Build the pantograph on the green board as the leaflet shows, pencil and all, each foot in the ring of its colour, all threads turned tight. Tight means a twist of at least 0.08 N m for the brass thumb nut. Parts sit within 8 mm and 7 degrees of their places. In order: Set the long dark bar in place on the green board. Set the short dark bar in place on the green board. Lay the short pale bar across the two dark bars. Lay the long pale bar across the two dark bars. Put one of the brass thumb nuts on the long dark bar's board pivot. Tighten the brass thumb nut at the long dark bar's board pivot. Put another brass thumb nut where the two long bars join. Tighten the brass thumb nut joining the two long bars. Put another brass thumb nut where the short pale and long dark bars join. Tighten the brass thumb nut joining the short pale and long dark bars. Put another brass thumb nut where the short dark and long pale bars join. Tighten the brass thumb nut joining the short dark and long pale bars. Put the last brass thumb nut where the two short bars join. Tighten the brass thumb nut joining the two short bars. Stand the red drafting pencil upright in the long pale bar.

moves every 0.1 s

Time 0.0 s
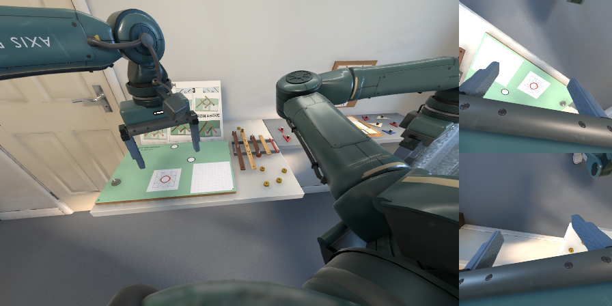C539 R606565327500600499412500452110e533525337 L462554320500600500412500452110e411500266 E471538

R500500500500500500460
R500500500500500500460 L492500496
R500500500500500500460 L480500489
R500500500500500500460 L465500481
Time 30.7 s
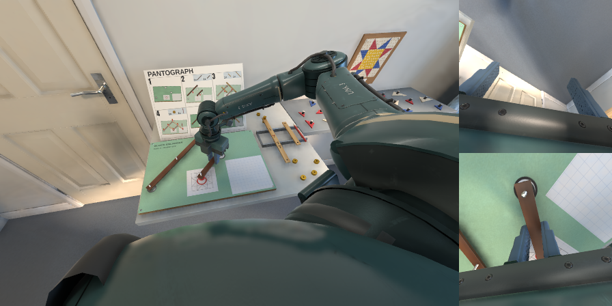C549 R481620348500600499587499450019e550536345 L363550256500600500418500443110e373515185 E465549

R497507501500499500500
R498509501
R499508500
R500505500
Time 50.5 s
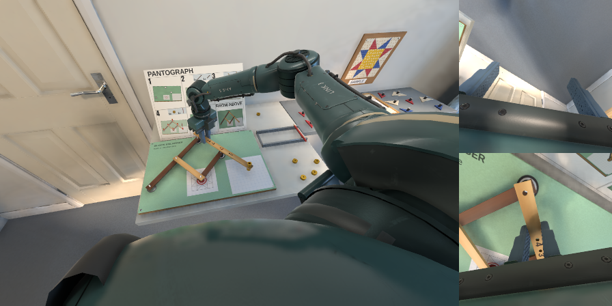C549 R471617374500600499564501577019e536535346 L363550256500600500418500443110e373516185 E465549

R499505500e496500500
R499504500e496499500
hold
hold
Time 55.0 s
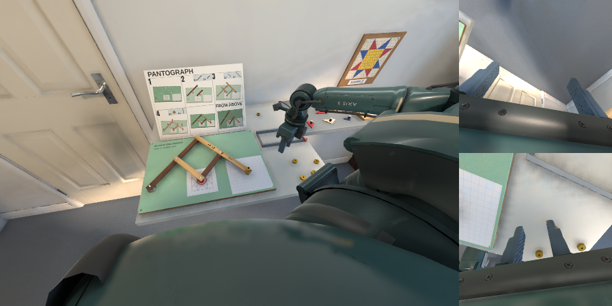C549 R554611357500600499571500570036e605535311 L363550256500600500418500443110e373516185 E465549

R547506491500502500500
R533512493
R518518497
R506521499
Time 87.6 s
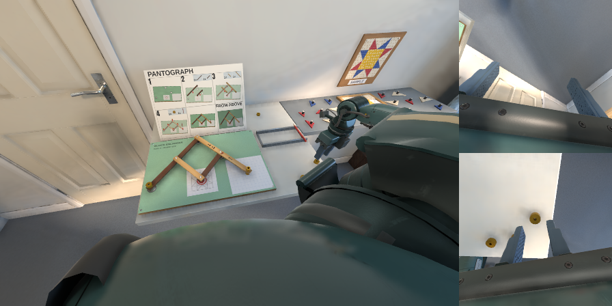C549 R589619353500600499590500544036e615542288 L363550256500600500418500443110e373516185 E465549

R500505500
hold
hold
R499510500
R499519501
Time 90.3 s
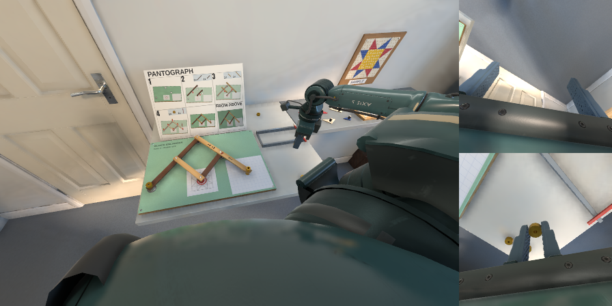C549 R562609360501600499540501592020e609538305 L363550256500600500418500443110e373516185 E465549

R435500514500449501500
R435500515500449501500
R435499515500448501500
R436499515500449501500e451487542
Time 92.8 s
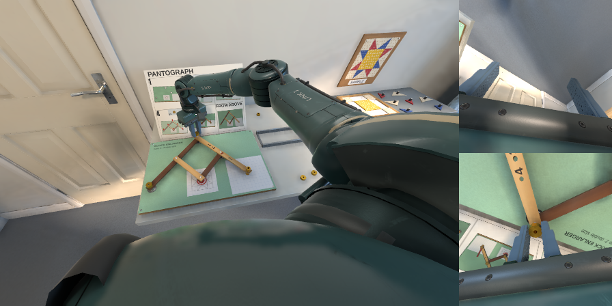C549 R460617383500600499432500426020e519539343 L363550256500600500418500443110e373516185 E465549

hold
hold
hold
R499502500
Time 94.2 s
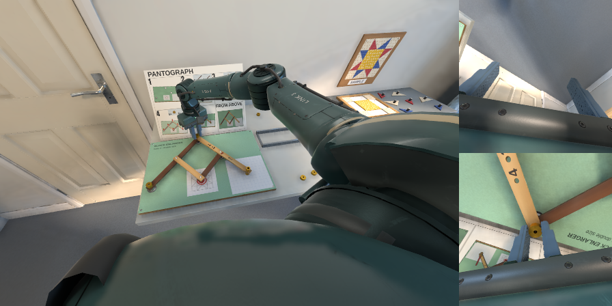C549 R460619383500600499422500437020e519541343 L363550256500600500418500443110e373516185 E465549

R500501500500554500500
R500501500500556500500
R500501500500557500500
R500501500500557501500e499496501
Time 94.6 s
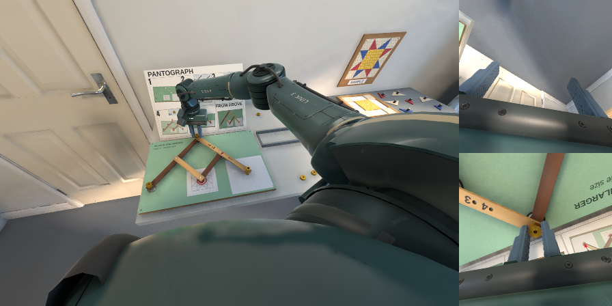C549 R460619383501600499401501514020e518541343 L363550256500600500418500443110e373516185 E465549

R500501500500557501500
R500501500500556500500
R500501500500556500500
R500501500500557500500
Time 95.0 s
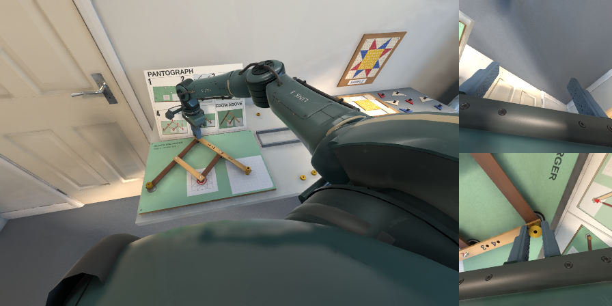C549 R461619383501600499445501584020e518539343 L363550256500600500418500443110e373516185 E465549

R500501500500556500500
R500501500500556500500
R500501500500556500500
R500501500500556500500e499494499
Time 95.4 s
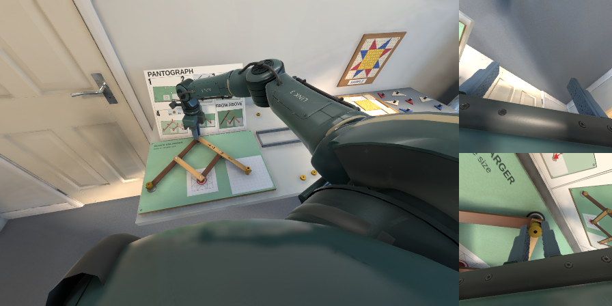C549 R461619383500600499516501599020e518539343 L363550256500600500418500443110e373516185 E465549

R500501500500556500500
R500501500500557500500
R500501500500557500500
R500501500500556500500
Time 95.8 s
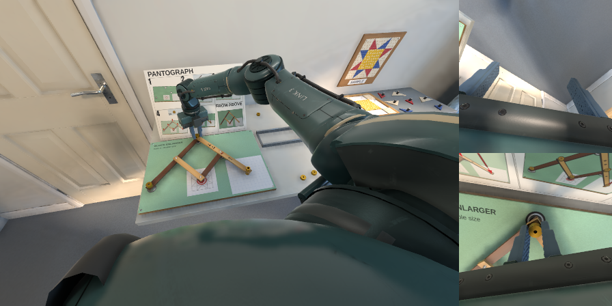C549 R460619383500600499590501544020e517537343 L363550256500600500418500443110e373516185 E465549

R500501500500556500500
R500501500500557500500
R500501500500556499500
R500501500500556499500
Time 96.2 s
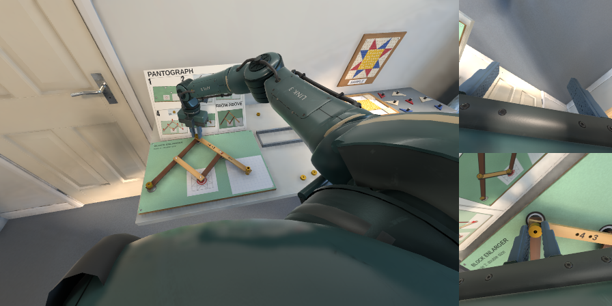C549 R460619383500600499593500462020e517536342 L363550256500600500418500443110e373516185 E465549

R500501500500557500500
R500501500500557500500
R500501500500556500500
R500501500500552500500
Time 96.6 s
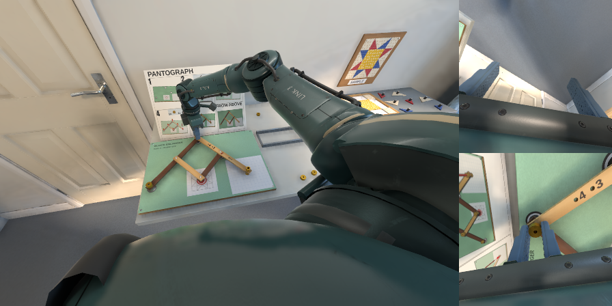C549 R460619383500600499533499406020e516535342 L363550256500600500418500443110e373516185 E465549

R500501500500533500500
hold
hold
hold
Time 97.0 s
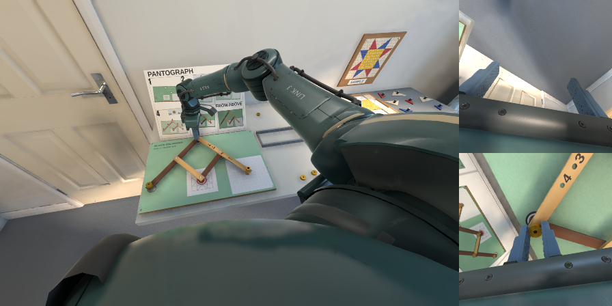C549 R460619383500600499504499400020e516534342 L363550256500600500418500443110e373516185 E465549

R500501500500500500510
R500501500500500500509
hold
hold
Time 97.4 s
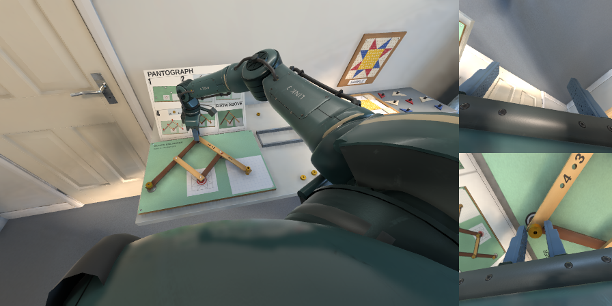C549 R460620383500600499504499400029e516534342 L363550256500600500418500443110e373516185 E465549

R500499500500487500500
R500498500500464500500
R501499500500448500500
R500500501500444499500
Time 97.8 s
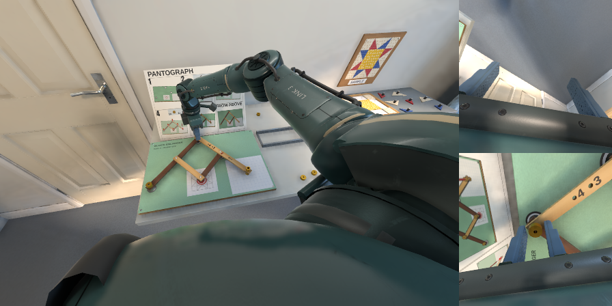C549 R460619383500600499548500412029e517535342 L363550256500600500418500443110e373516185 E465549

R500500500500443499500
R500500500500443500500
R500500500500443500500
R500500500500443500500
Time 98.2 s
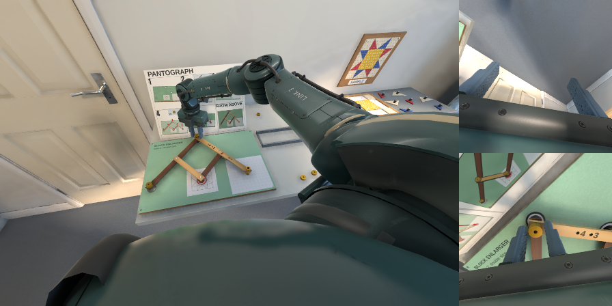C549 R460619383500600499598500478029e517537342 L363550256500600500418500443110e373516185 E465549

R500500500500443500500
R500500500500443500500
R500500500500443500500
R500500500500443500500
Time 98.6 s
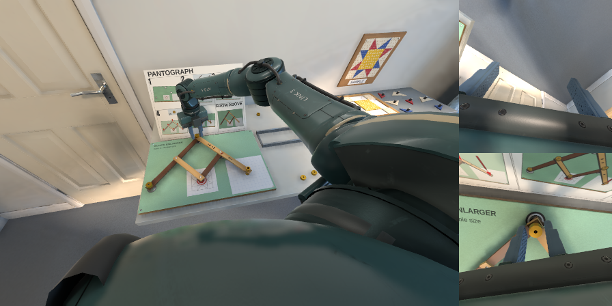C549 R460619383500600499580500560029e518538343 L363550256500600500418500443110e373516185 E465549

R500500500500443500500
R500500500500443500500
R500501500500443500500
R500501500500443500500
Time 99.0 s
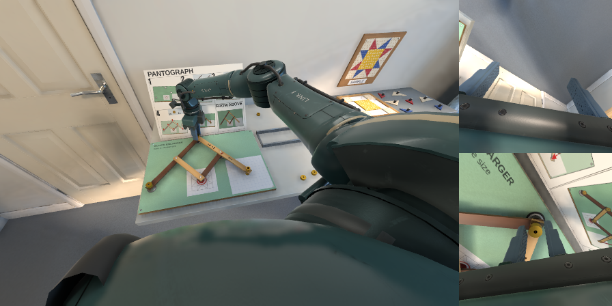C549 R461619383500600499507501600029e519540343 L363550256500600500418500443110e373516185 E465549

R500500500500443500500
R500499500500443500500
R500500500500443500500e499498500
R500500500500443500500
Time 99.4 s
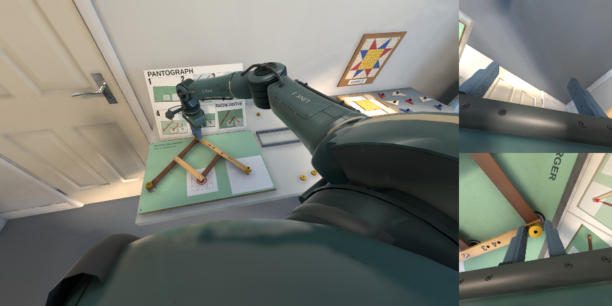C549 R461619383500600499430501571029e519540343 L363550256500600500418500443110e373516185 E465549

R500500500500443500500
R500500500500443500500
R500500501500456500500
R500500500500479499500
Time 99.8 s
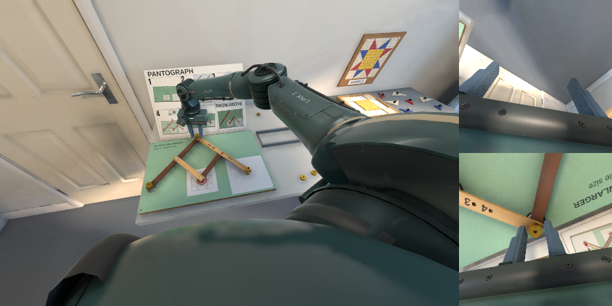C549 R460619383500600499400500501029e519541343 L363550256500600500418500443110e373516185 E465549

hold
R500500500500500500500
hold
R500500500500500500471
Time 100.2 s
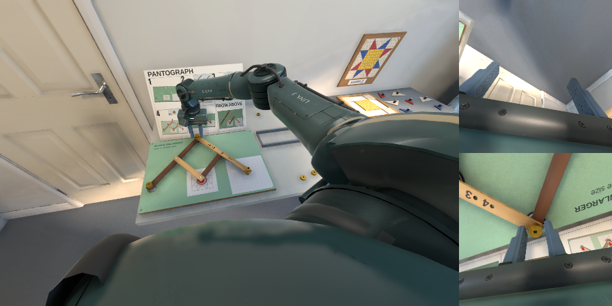C549 R460619383500600499400500496029e519541343 L363550256500600500418500443110e373516185 E465549

hold
hold
hold
R500500500500513500500
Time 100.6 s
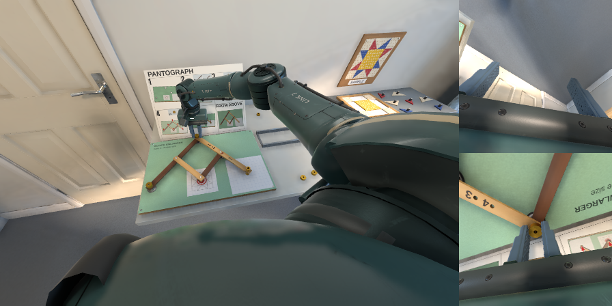C549 R460619383500600499400500496020e519541343 L363550256500600500418500443110e373516185 E465549

R500500500500535500500
R500500500500551500500
R500500500500557500500
R500500500500557500500
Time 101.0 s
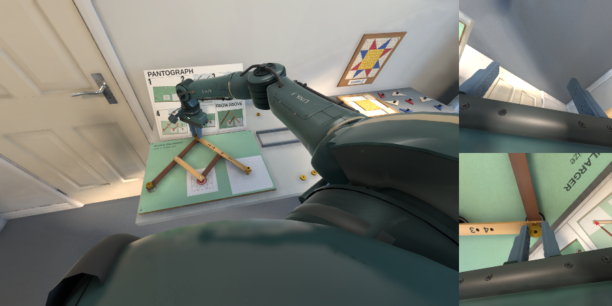C549 R461619383500600499419501558020e519541343 L363550256500600500418500443110e373516185 E465549

R500500500500557500500
R500500500500557500500
R500500500500557500500e498495500
R500500500500557500500
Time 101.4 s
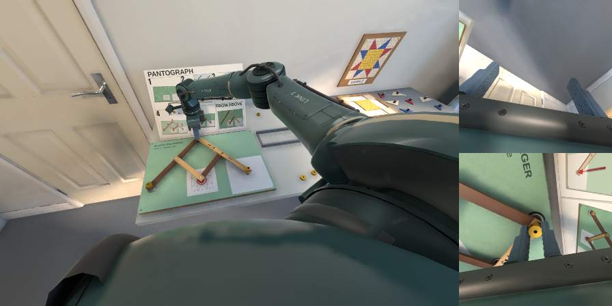C549 R461619383501600499491501600020e518540343 L363550256500600500418500443110e373516185 E465549

R500500500500557500500
R500500500500557500500
R500500500500557500500
R500500500500557500500
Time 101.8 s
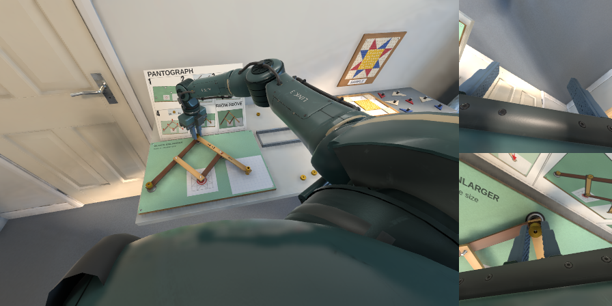C549 R461619383500600499569501572020e518539343 L363550256500600500418500443110e373516185 E465549

R500500500500557500500
R500500500500557500500
R500500500500557500500
R500500500500557500500e497495500
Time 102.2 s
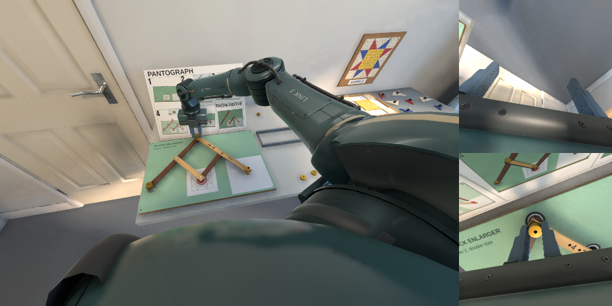C549 R461619383500600499600500495020e518538343 L363550256500600500418500443110e373516185 E465549

R500500500500557500500
R500500500500557500500
R500500500500557500500
R500500500500557500500
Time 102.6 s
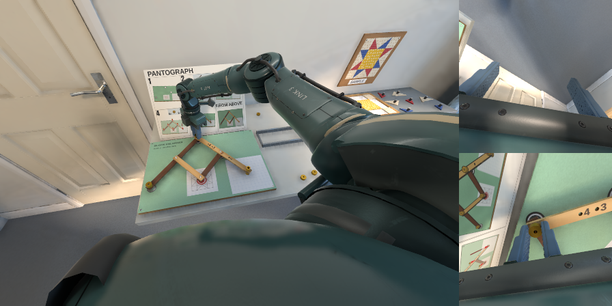C549 R460619383500600499561499421020e517536342 L363549256500600500418500443110e373516185 E465549

R500500500500556500500
R500500500500544500500
R500500500500522500500
hold
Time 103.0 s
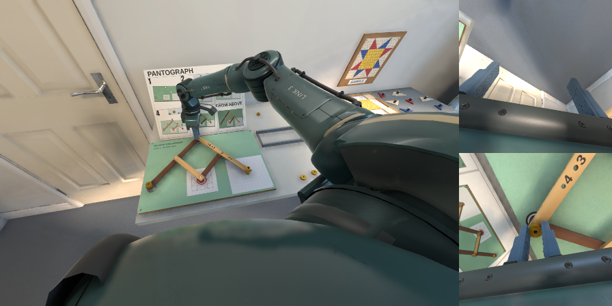C549 R460619383500600499506499400020e516535342 L363549256500600500418500443110e373516185 E465549

hold
R500500500500500499510
R500500500500500500509
R500500500500500500500
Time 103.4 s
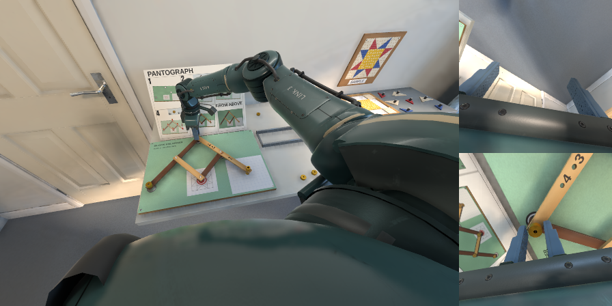C549 R460619383500600499504499400029e516535342 L363549256500600500418500443110e373516185 E465549

hold
R500500500500496500500
R500500500500476500500
R500501500500455500500
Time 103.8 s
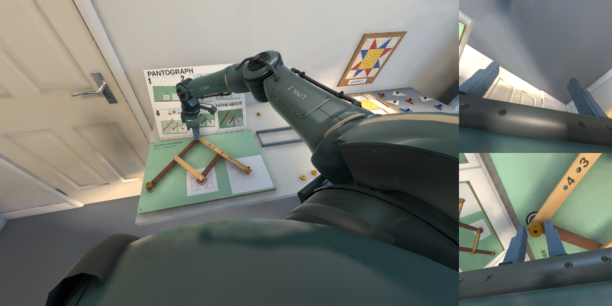C549 R460619383500600499519499402029e516535342 L363549256500600500418500443110e373516185 E465549

R500501500500445500500
R500500500500443500500
R500499500500443500500
R501500500500443500500
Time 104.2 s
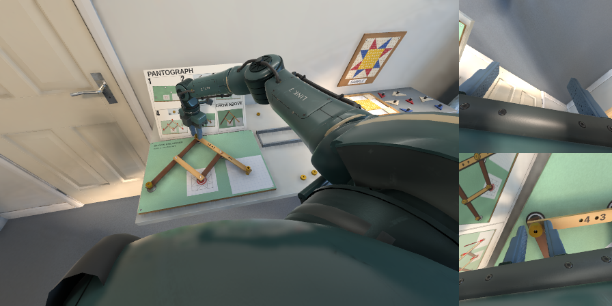C549 R460619383500600499580499440029e517537343 L363549256500600500418500443110e373516185 E465549

R500500500500443500500e500500500
R500500500500443500500
R499500500500443500500
R501501500500443500500
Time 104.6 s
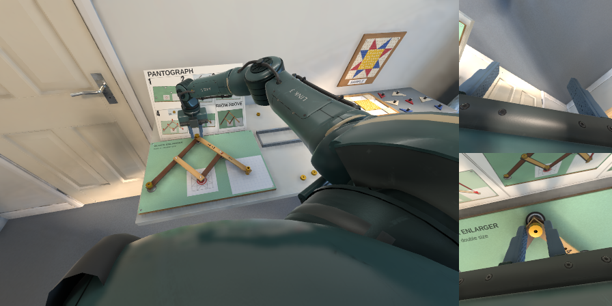C549 R460619383500600499598500521029e517538343 L363550256500600500418500443110e373516185 E465549

R500500501500443500500
R500500500500443500500
R499500500500443500500
R500500500500443500500
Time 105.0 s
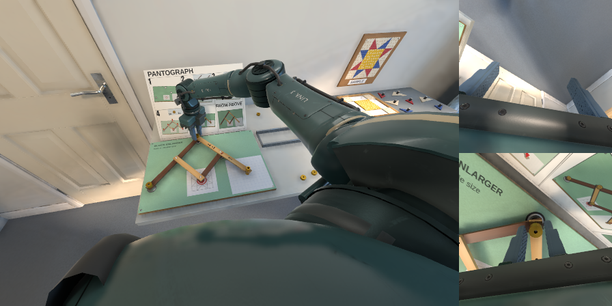C549 R460619383500600499548501588029e518539343 L363550256500600500418500443110e373516185 E465549

R500500500500443500500
R500500500500443500500
R500500500500443500500
R500500500500443500500
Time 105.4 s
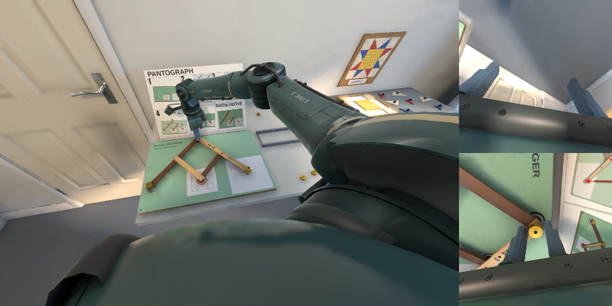C549 R460619383500600499456501590029e519541343 L363550256500600500418500443110e373516185 E465549

R500500500500443500500e500498500
R500500500500443500500
R500500500500443500500
R500500500500447500500
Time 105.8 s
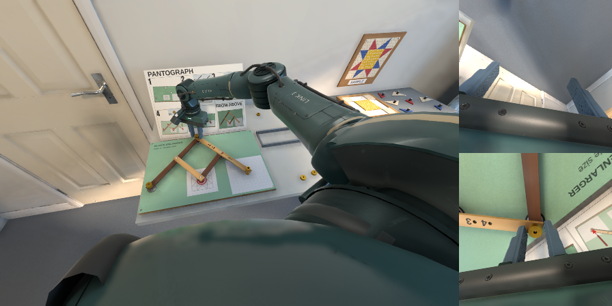C549 R461620383500600500403500525029e519541343 L363550256500600500418500443110e373516185 E465549

R500500500499467500500
hold
R500500500500498500500
R500500500
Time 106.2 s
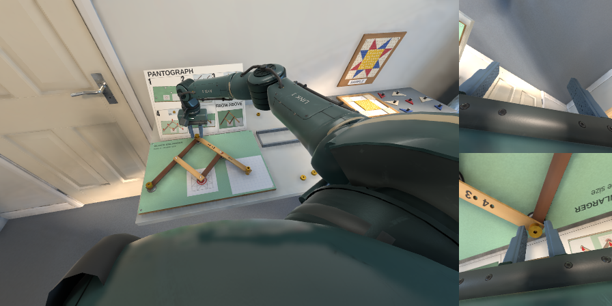C549 R460620383500600499400500495029e519541343 L363550256500600500418500443110e373516185 E465549

hold
R500500500500501500471
hold
hold
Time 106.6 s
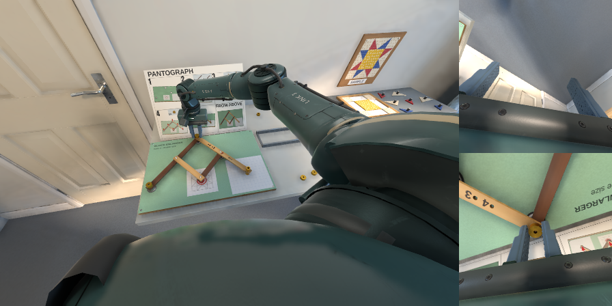C549 R460620383500600499400500496020e519541343 L363550256500600500418500443110e373516185 E465549

hold
R500500500500504500500
R500500500500523500500
R500500500500545500500
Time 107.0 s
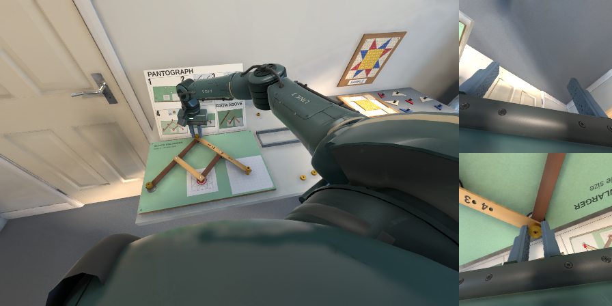C549 R460620383500600499401500510020e519541343 L363550256500600500418500443110e373516185 E465549

R500500500500555500500
R500500500500557500500
R500500500500557500500
R500500500500557500500
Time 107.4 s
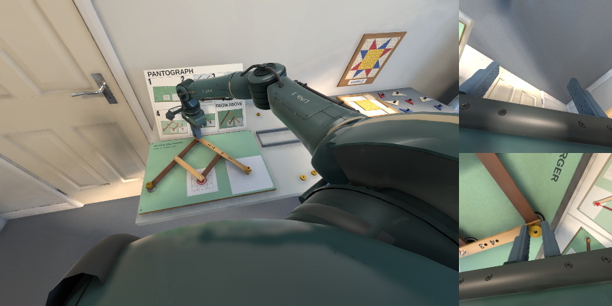C549 R461620383500600499442501581020e519541343 L363550256500600500418500443110e373516185 E465549

R500500500500557500500e497495500
R500500500500557500500
R500500500500557500500
R500500500500557500500
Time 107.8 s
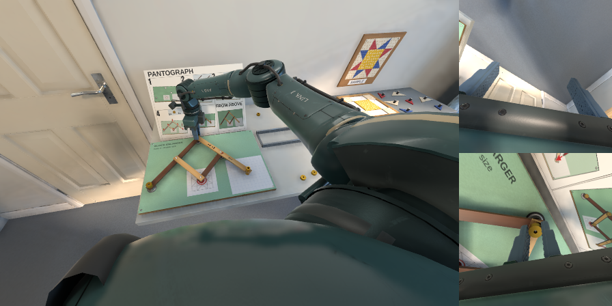C549 R461620383500600499523501597020e518539343 L363550256500600500418500443110e373516185 E465549

R500500500500557500500
R500500500500557500500
R500500500500557500500
R500500500500556500500
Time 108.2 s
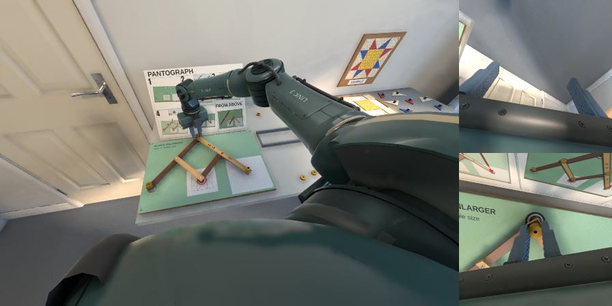C549 R461620383500600499589500546020e518539343 L363550256500600500418500443110e373516185 E465549

R500500500500557500500
R500500500500557500500
R500500500500557500500e498494499
R500500500500557500500
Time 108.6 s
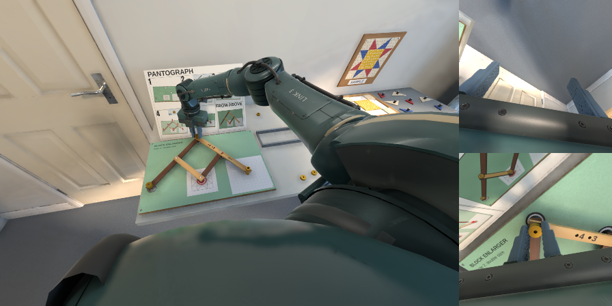C549 R460620383500600499593499463020e517537342 L363550256500600500418500443110e373516185 E465549

R500500500500557500500
R500500500500557500500
R500500500500557500500
R500500500500553500500
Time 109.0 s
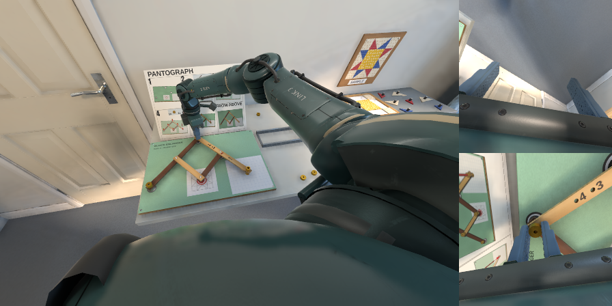C549 R460620383500600499534499406020e516536342 L363550256500600500418500443110e373516185 E465549

R500500500500534500500
R500500500500512500500
hold
hold
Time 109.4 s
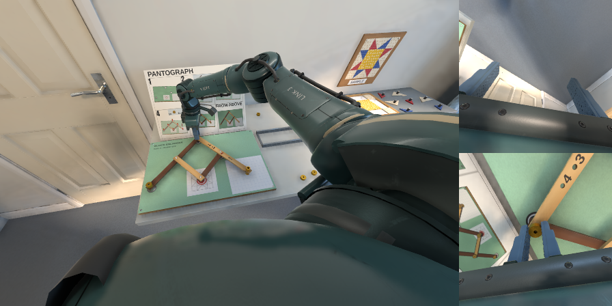C549 R460620383500600499504499400020e516536342 L363550256500600500418500443110e373516185 E465549

R500500500500500500510
R500500500500500500509
hold
hold
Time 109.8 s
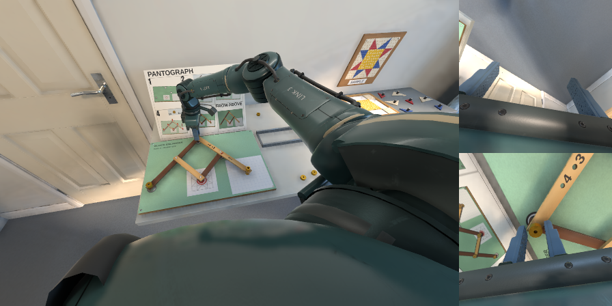C549 R460620383500600499504499400029e516536342 L363550256500600500418500443110e373516185 E465549

R500500499500487500500
R500500499500464500500
R500500500500449500500
R500500501500444500500
